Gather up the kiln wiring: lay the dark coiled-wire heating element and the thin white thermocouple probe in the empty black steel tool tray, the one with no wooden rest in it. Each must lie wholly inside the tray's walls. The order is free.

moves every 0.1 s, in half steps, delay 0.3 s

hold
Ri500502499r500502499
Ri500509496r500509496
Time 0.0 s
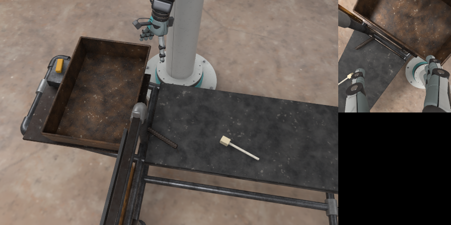C559 R491708442483597483452507587106t500436622i519562623m500562623r481562623

Ri500512494r500512494
Ri500519488r500519488
Ri500515490r500515490
Ri500511492r500511492
Ri500506495r500506495
hold
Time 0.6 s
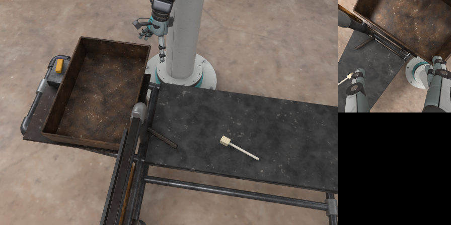C559 R491708442483597483452507587106t500436622i519574618m500562623r481574618

hold
R508506490500494500500t500504500m500496500
R519514473500486500500t500507500m500493500
R533524456500476498500t500510500m500490500
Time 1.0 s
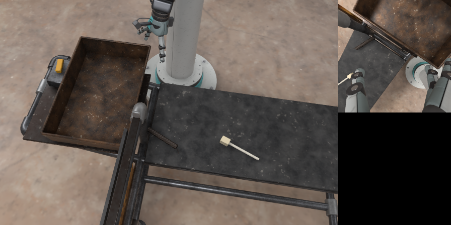C559 R491708442483597483452507587106t500436622i519585609m500562623r481585609

R545530443498470498500t500511500m500490500
R552536436496464499500t500510499m500490499
R555538431496462499500t500508499m500489499
R555538433496460499500t500506500m500489500
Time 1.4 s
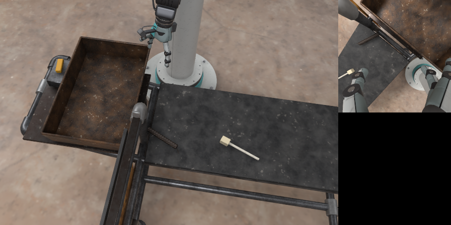C559 R496711436486597481441507581095t500444622i519586609m500554624r481586609

R557538434494460499500t500506500m500489500
R556538437494462499500t500506500m500489500
R556538437492462500500t500508500m500488500
R557538441492462500500t500509500m500495500
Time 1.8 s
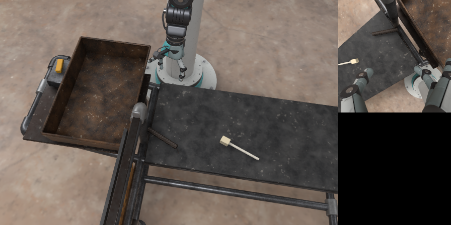C559 R507719422492596475421510561073t500453622i519586609m500541623r481586609

R559538442492460500500t500509500m500495500
R558536446490462502500t500508500m500496500
R558536448488462503500t500508500
R559534450488462501500t500507500
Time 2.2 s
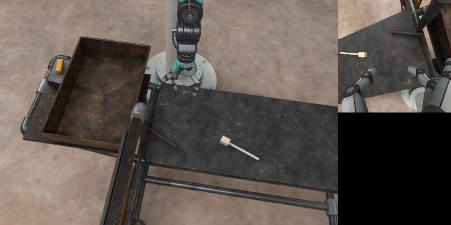C559 R519727409500595469408512537055t500460622i519586609m500530623r481586609

R557534453490462500500t500504500
R558534457488462503500
R559534459486464503500t500505499i500499501m500492499r500499501
R559532461486464503500t500502500i500501500m500499500r500501500
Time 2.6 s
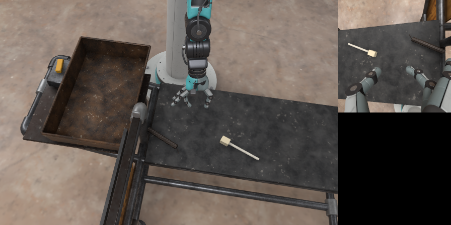C559 R532735398509592463401513509044t500468622i519586609m500527623r481586609

R558532465486464503500t500504499m500497499
R561530468486464503500t500501500m500503500
R559530471484464503500
R557528471484464503500
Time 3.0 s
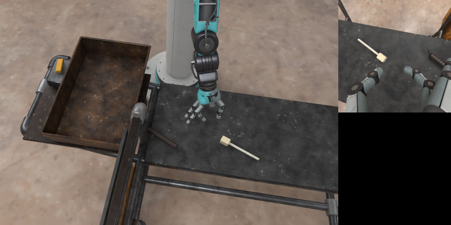C559 R544742389517589459402510481037t500471622i519586608m500523623r481586608

R558528475482464504500
R557526477482464504500
R555526482482466504500
R550522485484470503500
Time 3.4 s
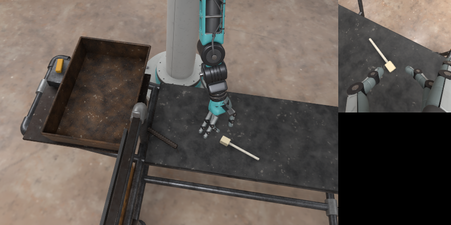C559 R557748383526585455411504456039t500472622i519585610m500526623r481585610

R543518491486474503500
R527510494490482502500
R512504497
hold
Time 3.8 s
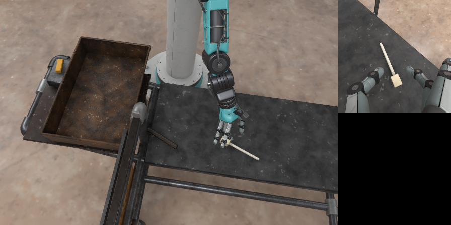C559 R568753379535581453423496436039t500472622i519585610m500526623r481585610

hold
R498504500
R498518500t500504500m500497500
R497534503t500505500m500496500
R495550507t500505500m500496500
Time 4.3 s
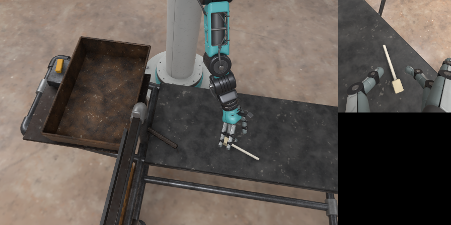C559 R570754379537580452427493432039t500472622i519585610m500526623r481585610

R495560505i500501499m500497500r500501499
R497562505t500506498i500499500m500491498r500499500
R498560502498500500500t500501500i500501499m500500501r500501499
R498550500t500505499i500501499m500495499r500501499
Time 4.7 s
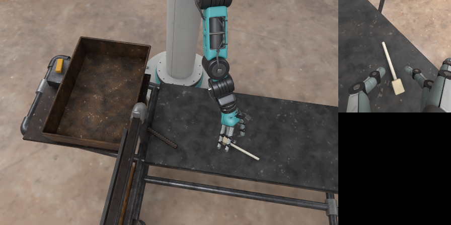C559 R570760380537580452427493432032t500476622i519585610m500523623r481585610

R500544500t500500501i500503497m500501501r500503497
R502532498500500500500m500499500
R502526500t500504499i500502498m500494498r500502498
Rt500501500i500503497m500499500r500503497
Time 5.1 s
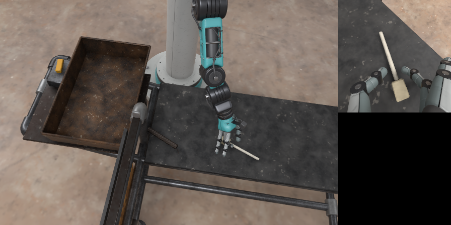C559 R569772380537580452427493432025t500479621i519583611m500519623r481583611

R500506500t500505499i500503498m500494499r500503498
Rt500508498i500500499m500490497r500500499
Rt500500501i500504497m500501501r500504497
Rt500502501m500501502
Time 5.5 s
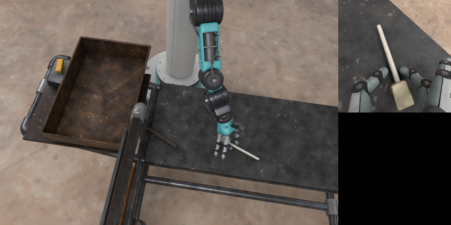C559 R569778380537580452427493432019t500481621i519582612m500515622r481582612

Rt500502501m500500502
Rt500504501m500497501
Rt500504500m500496500
R500500500t500505500m500495500
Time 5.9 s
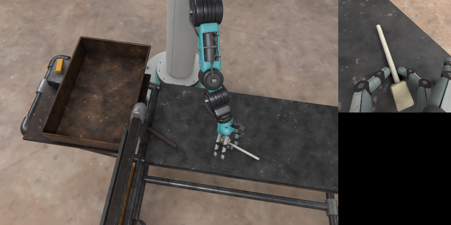C559 R569778380537580452427493432014t500484621i519585609m500513622r481585609

Rt500505500m500495500
Rt500503499m500495498
Rt500507497i500496503m500489495r500496503
Rt500510495i500495504m500483491r500495504
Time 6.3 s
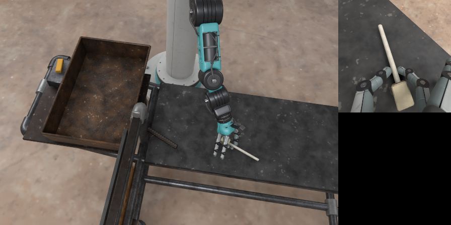C559 R569778380537580452427493432008t500487622i519586609m500510623r481586609

Rt500507496i500495504m500489494r500495504
Rt500504498i500495504m500494497r500495504
R500498500i500495504r500495504
Ri500494504r500494504
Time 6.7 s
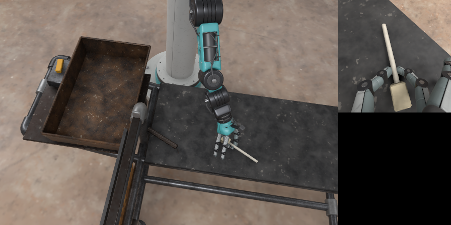C559 R569778380537580452427493432005t500489622i519583611m500509623r481583611

R500494500i500494504r500494504
R500486500
R500472500i500495503r500495503
R501456504
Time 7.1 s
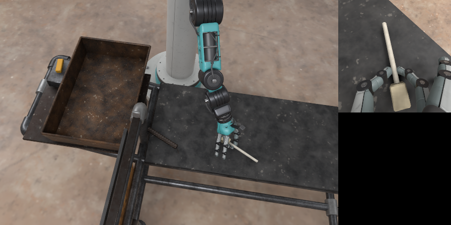C559 R569777380537580452427493432006t500488621i519578615m500509623r481578615

R502438508
R503422516
R504416526
R505418532m500493497
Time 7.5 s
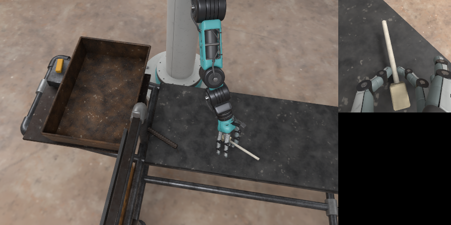C559 R569772380537580452427493432006t500488621i519572619m500509623r481572619

R505428534t500506497i500498501m500491496r500498501
R505440532t500505498i500497502m500493497r500497502
R504452526t500504499i500498501r500498501
R501472516
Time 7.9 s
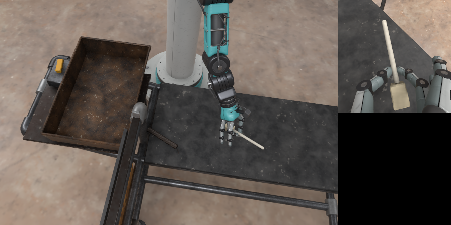C559 R570755385537579452427492432006t500488621i519571619m500509623r481571619

Ri500501499m500494498r500501499
Rt500505498
hold
R496498501
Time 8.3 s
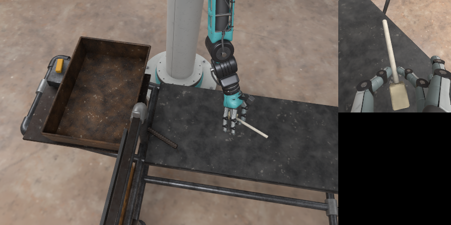C559 R571745390537579452427492432006t500488622i519569621m500509622r481569621

R479496507500502500500
R456492514500504500500
R431490523500506500500
R413490531502508500500
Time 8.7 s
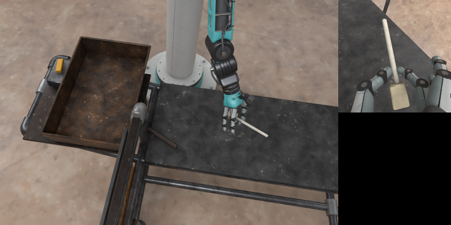C559 R571745390537580452427493432006t500488622i519570620m500509623r481570620

R404488539502510500500
R402488546500512500500
R403490554500514502500
R406492557500514502500
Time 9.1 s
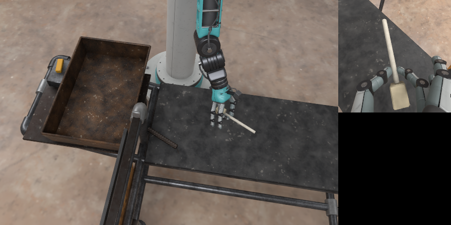C559 R558743395535580451424493435006t500488622i519570619m500509623r481570619

R407494563502514500500
R408496567502514500500
R413498572500514500500
R418498575500514500500
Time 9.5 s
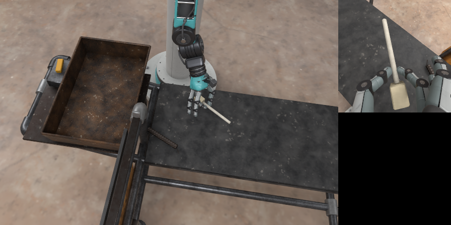C559 R538741405530580448419492442006t500488622i519570619m500509623r481570619

R417500577502514500500
R416502574502514500500
R410502567502516502500
R404500558500516502500
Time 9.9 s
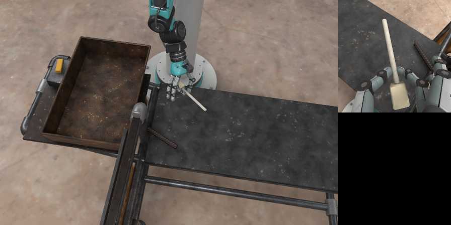C559 R519740420524580445413493451006t500488622i519570619m500509623r481570619

R399500544500514500500
R392500532502516500500
R391500516502516500500
R388500504500514500500
